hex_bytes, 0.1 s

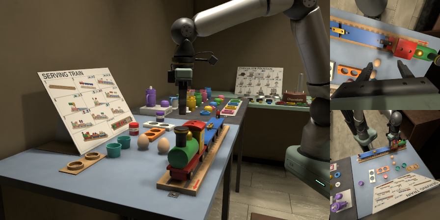R 54 153 766, 0 100 0, -3 0 -100, 71. Camera 318, 0 20 98, 100 -1 0

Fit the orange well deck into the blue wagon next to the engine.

7A26C585D7FC80666F5B3
